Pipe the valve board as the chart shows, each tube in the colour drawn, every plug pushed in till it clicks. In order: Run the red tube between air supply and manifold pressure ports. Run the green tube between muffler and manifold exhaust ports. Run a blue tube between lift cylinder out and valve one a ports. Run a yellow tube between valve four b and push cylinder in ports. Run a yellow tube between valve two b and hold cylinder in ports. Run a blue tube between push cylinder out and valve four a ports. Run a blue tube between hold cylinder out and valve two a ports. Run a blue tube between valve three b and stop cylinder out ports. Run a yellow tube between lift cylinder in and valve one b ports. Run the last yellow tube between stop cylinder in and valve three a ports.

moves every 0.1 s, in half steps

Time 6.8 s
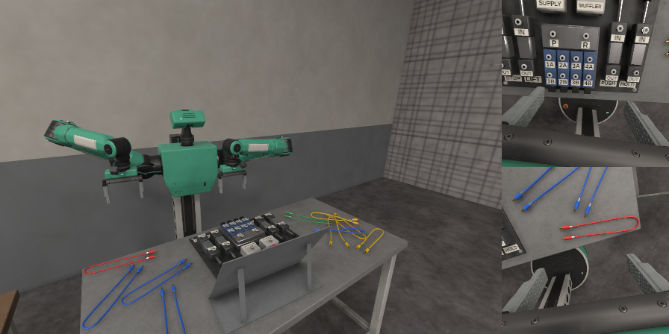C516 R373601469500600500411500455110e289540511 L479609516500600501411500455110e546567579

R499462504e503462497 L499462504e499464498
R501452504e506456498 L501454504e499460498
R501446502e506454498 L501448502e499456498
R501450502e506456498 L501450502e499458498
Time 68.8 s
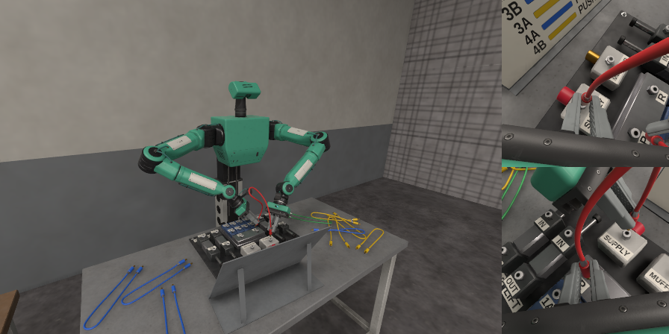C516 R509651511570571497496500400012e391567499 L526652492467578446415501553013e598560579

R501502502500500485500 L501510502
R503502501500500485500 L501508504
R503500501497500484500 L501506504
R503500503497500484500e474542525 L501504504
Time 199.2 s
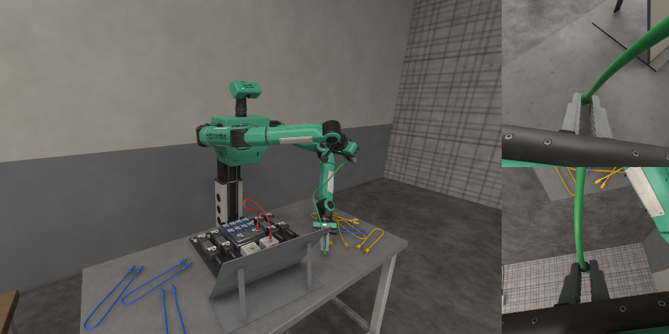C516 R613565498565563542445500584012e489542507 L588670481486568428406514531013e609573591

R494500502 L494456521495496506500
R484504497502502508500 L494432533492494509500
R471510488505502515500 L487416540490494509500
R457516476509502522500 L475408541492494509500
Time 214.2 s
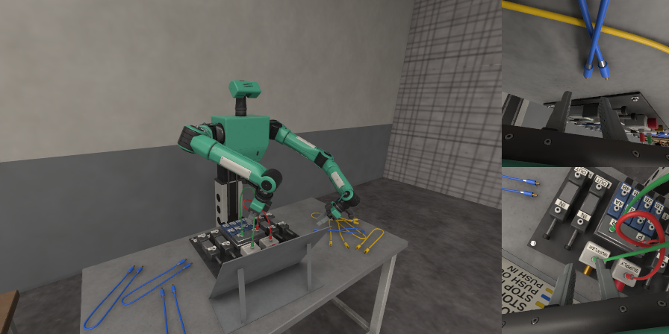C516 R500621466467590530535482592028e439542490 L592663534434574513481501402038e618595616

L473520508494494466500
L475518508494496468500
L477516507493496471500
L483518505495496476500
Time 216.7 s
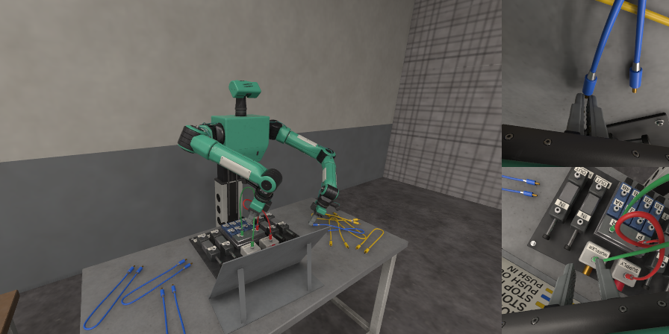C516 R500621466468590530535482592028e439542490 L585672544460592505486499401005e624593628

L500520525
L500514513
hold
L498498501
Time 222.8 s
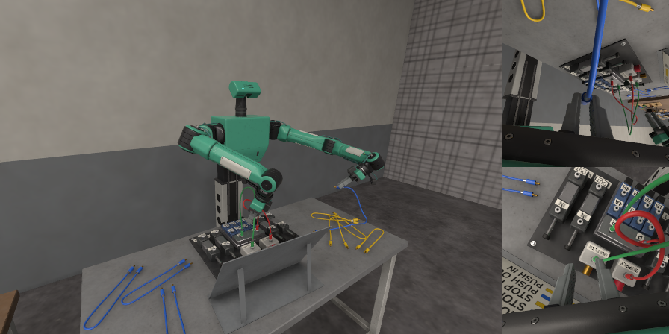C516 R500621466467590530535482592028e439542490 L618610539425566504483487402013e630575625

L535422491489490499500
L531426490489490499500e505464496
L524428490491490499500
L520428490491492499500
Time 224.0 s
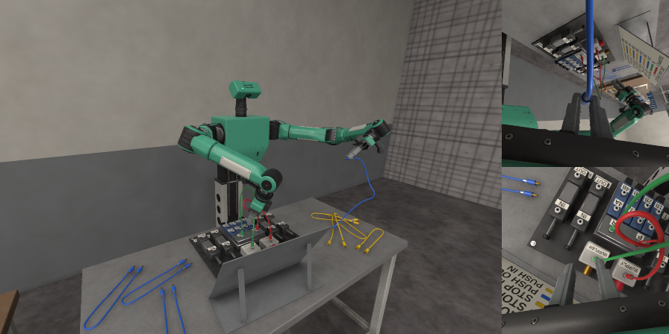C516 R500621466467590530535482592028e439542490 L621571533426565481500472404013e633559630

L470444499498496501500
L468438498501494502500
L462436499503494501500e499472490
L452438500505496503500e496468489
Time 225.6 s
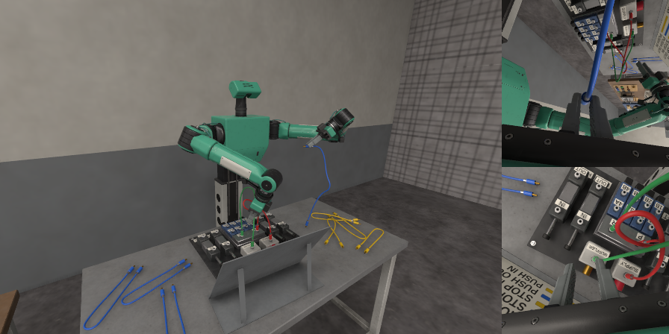C516 R500621466467590530535482592028e439542490 L570558536423563494506498400013e632554626

L457526509504500501500e497508490
Re509498501 L469532508
L481530506502500499500
L489524505
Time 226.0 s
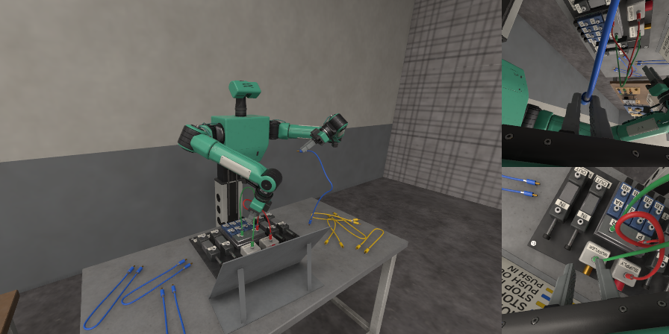C516 R500621466468590530535482592028e439541490 L564565537423563495506500400013e632556626

L493516504
hold
hold
hold
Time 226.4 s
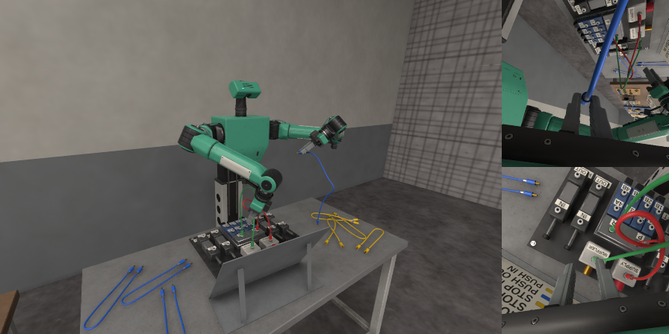C516 R500621466467590530535482592028e439541490 L564566537423563495506500400013e632557626

hold
hold
hold
hold
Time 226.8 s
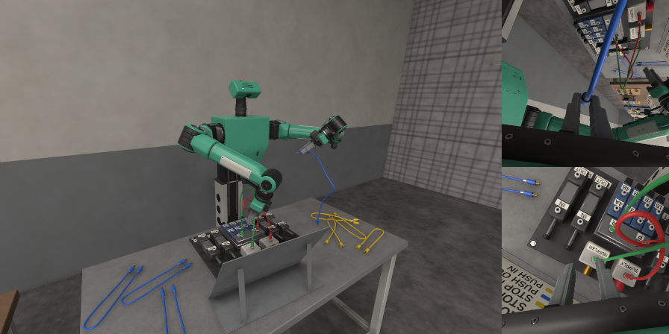C516 R500621466467590530535482592028e439541490 L564566538423563495506500400013e632557626

hold
hold
R501498504499498498504
R510500505500492500500
R521502506498486501500
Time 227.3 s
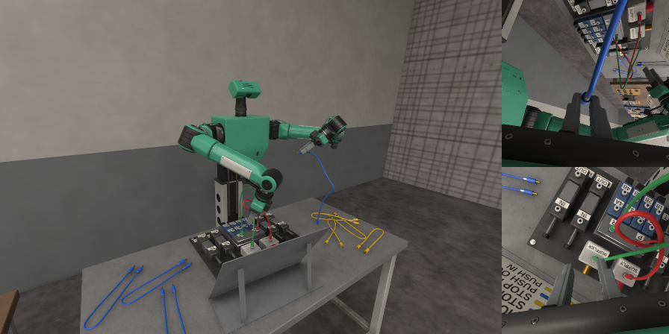C516 R501621466467590529532481593032e440541490 L564566538423563495506500400013e632557626

R536506508494478502500
R547508508492470502500
R554510512493466504500
R556510512493464504500 L499498503
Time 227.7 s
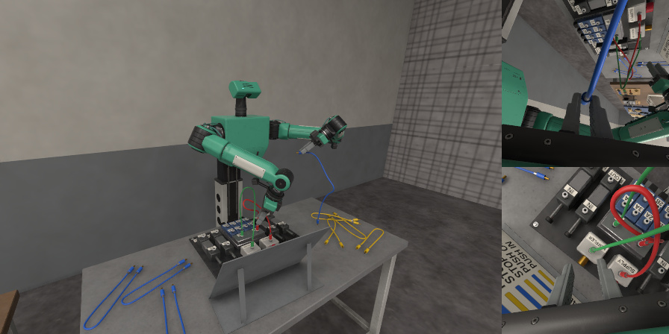C516 R511623467460590518513486598032e451542491 L564566537423563495506500400013e632557626

R555510510492464502500
R557508509492464502500
R557508509492464502500
R557508509492464502500
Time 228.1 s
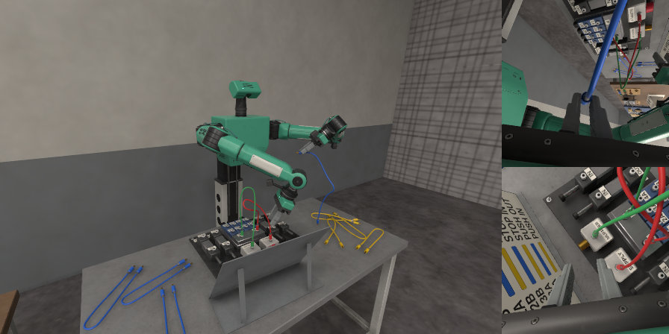C516 R523625469455589502486491599032e465543494 L564566537423563495506500400013e632557626

R558510511493464504500
R558510511493464504500
R560510511494464502500
R559508509494462502500
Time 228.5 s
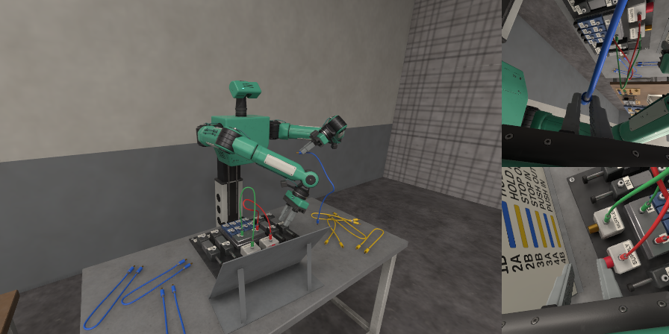C516 R537628471454588485461495592032e477545499 L564566538423563495506500400013e632557626

R562508510496462501500e560510531
R564510511496464501500
R566510511496464501500
R565510513499462503500
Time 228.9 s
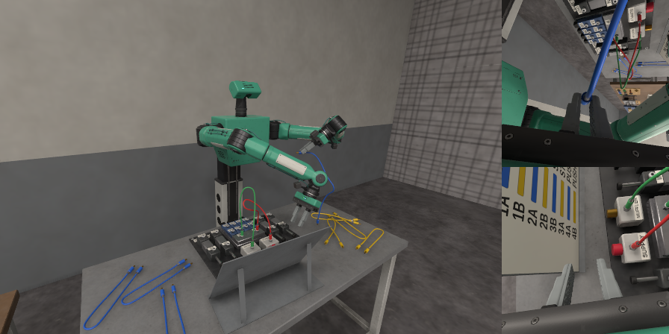C516 R551630473459586471437496578032e489547506 L564566538423563495506500400013e632557626

R567510513501462502500
R567510513500464500500
R567510513498464501500
R565510513498462501500
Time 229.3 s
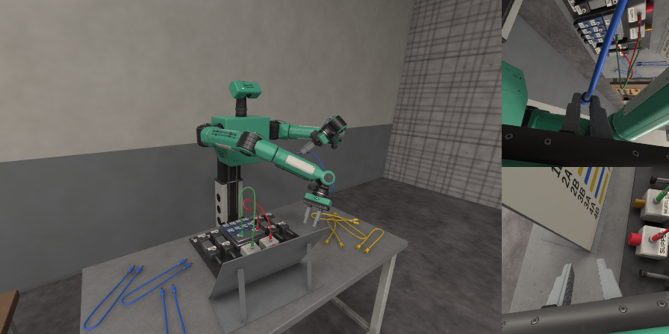C516 R566633475467586460418495557032e499551513 L564566538423563495506500400013e632557626

R564512518500462500500
R560510519500462500500
R552510526500462500500
R539508532499464498500e507520508 Le498504494
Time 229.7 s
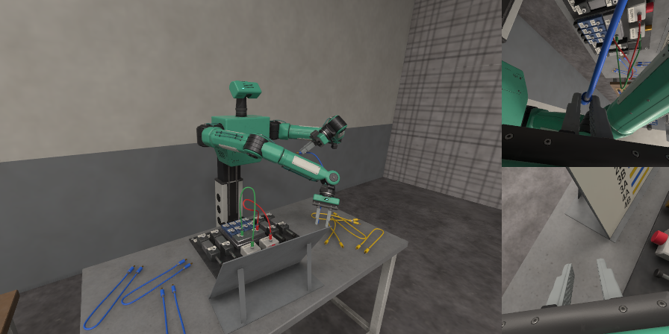C516 R580636479478585453405494532032e506554519 L564566538422563495506500400013e632557626

R526508542501464497500
R512508546503464497500
R501508558503462495500
R494506563503462495500
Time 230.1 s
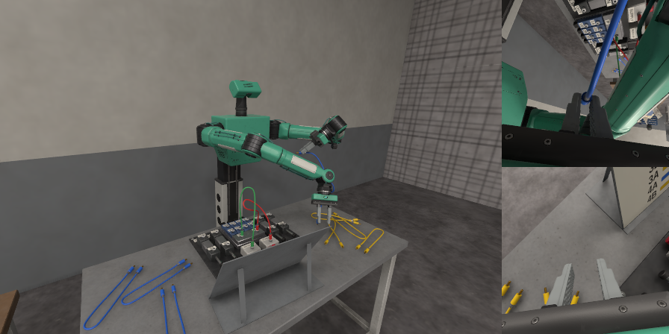C516 R584638489494586450400496505032e502552516 L564566538422563495506500400013e632557626

R492506568505464494500
R489506566505464496500
R490506568505464496500
R490506568505464494500
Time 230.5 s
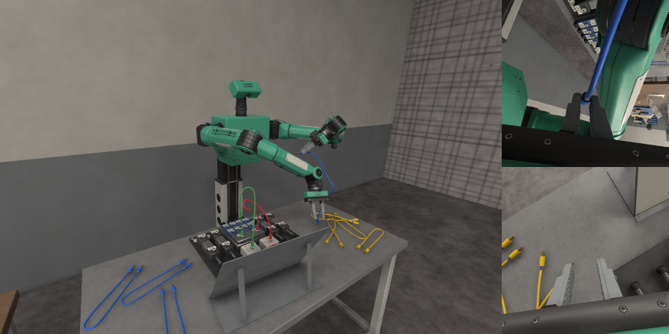C516 R583640504510588453403499477032e497548512 L564566538422563495506500400013e632557626

R490506570504464492500
R489506571504464492500
R489506573504464492500
R489506573505466490500
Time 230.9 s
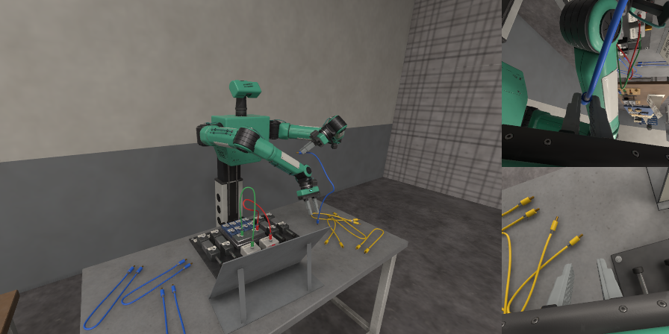C516 R582641519527588460413505452032e493545509 L564566538422563495506500400013e632557626

R489506573505466488500
R490506574502466487500
R490506574502466487500
R490506574504466486500
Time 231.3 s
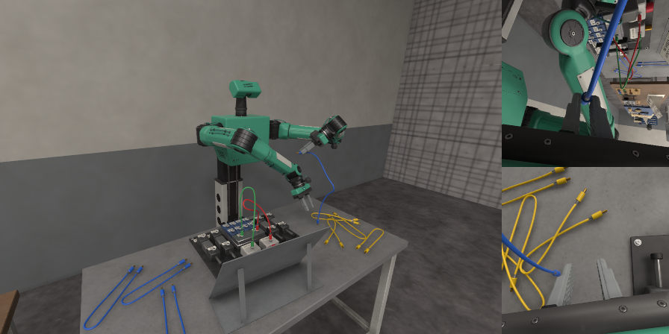C516 R580643535544585471429513431032e491546507 L564566538422563495506500400013e632557626

R490506574504464486500
R489508573502466487500
R499518563503470489500e505524503
R509528550503476491500e510532505
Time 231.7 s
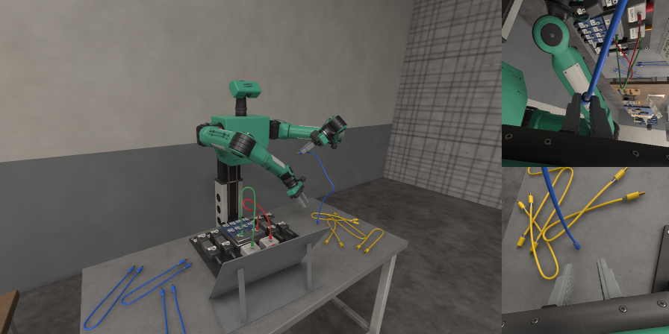C516 R579646550557581485449521416032e490551506 L564566538423563495506500400013e632558626

R518532526
R520528504499496498500
R512516498
hold
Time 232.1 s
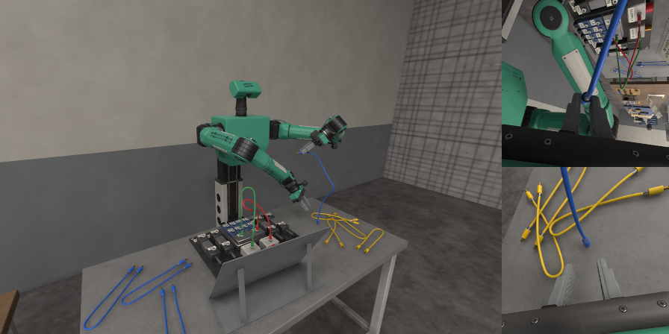C516 R583652553560579489455522414032e492557508 L564566538422563495506500400013e632558626

hold
hold
hold
hold
R497498499
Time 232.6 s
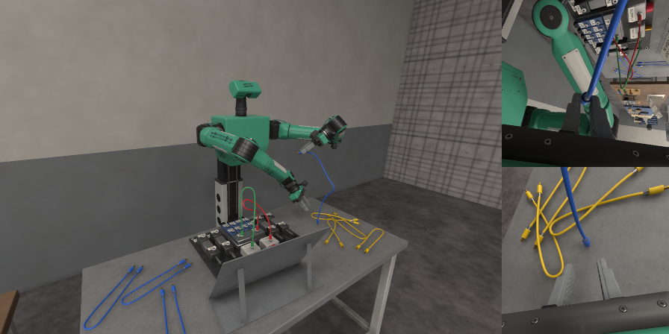C516 R583652553560579489455522414032e492557508 L564566538422563495506500400013e632558626

hold
hold
hold
R507512496
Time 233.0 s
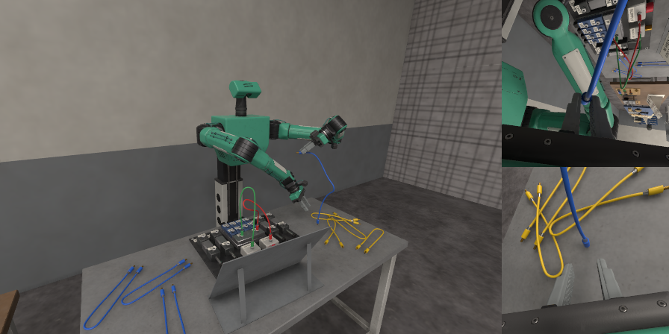C516 R583652552560579489455522414032e492557508 L564566538423563495506500400013e632558626

R518524492
R529536491
R534542489498498501500
R531540490
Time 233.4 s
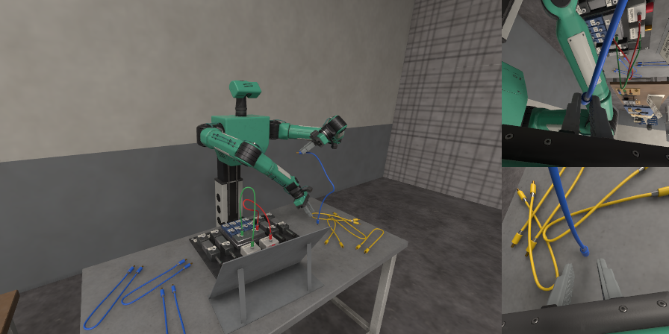C516 R591660550559580489455521413032e496562511 L564566538423563495506500400013e632558626

R527532494
R522530495
R520530496
R518526497e511536515
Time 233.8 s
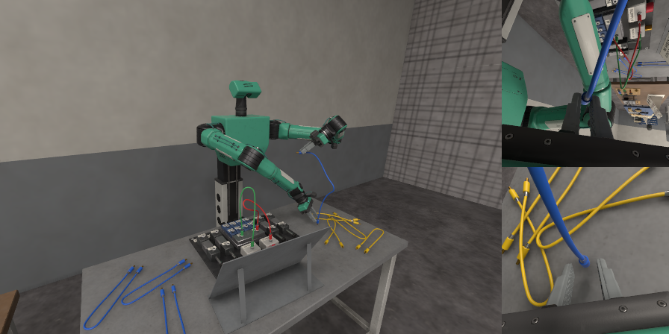C516 R596667549559580489455521413032e500568515 L564566538423563495506500400013e632558625

R516520497e500542508
R508512498e497528503
Re499514503
hold
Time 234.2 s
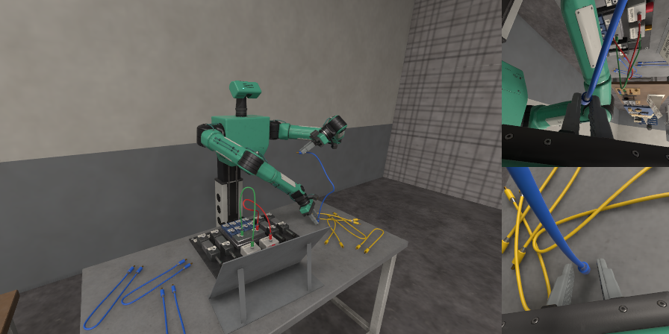C516 R598670548559580489455521413032e499573516 L564566538422563495506500400013e632558625

hold
hold
hold
R498498501500500500468
hold
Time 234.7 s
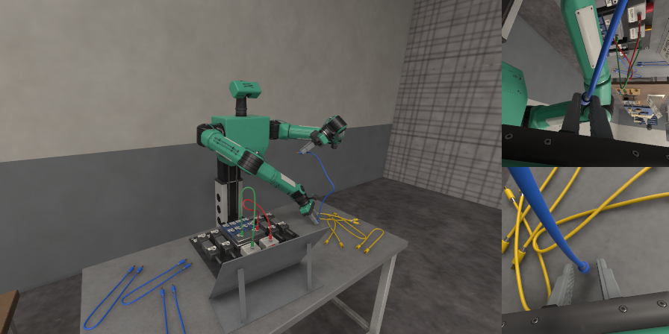C516 R598670548559580489455521413022e499574516 L564566538422563495506500400013e632558625

hold
hold
hold
hold
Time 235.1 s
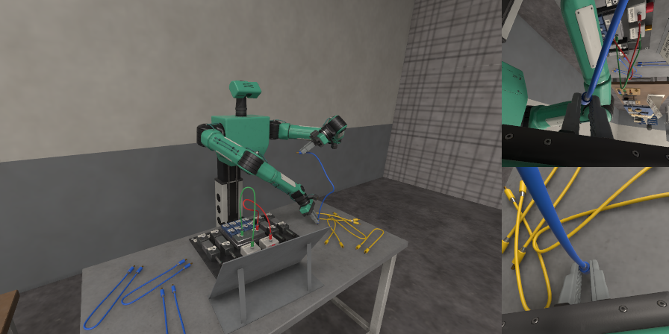C516 R598670548559580489455521413012e499574516 L564566538422563495506500400013e632558625

hold
R484490503501502504500 L493502498494504495500
R470482503500506508500 L487508493489508493500
R454474502502510512500 L482516491482512489500
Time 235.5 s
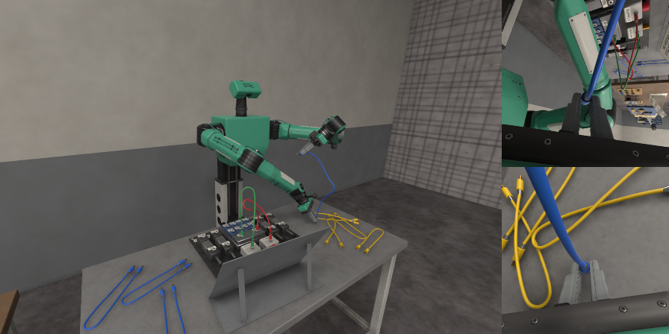C516 R594668549556582487452520415012e499571515 L563568537424565495502494400013e632558624

R444468503503510516500 L480522490478516484500
R436460503502512520500 L480528490475518481500
R428458506503512522500 L479534492474520479500
R425456507505510522500 L479536494474520479500
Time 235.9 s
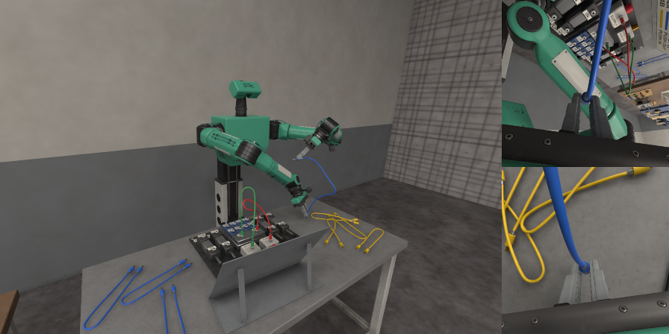C516 R580660550543589485443514419012e496561511 L559575534433574492486477404013e630559621

R424456505504506520500 L479534492474520479500
R424456505505502517500 L479534492475520481500
R423458503505498517500e468448479 L477534493475520481500
R423458503507496515500e464446480 L477534495475520481500
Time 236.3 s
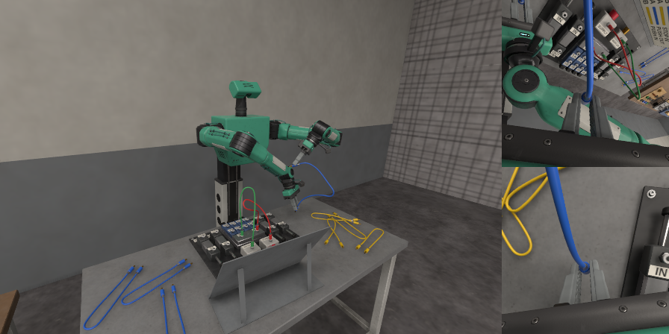C516 R565650550531594489441510420012e490549506 L555583533443581487467463413013e629560619

R425458502507494515500e457454478 L478532496477520480500e495502491
R425458502508492512500e453460477 L476532497477522480500
R423458501508490512500 L474530498475522481500
R422462497507488510500 L473532500476522482500
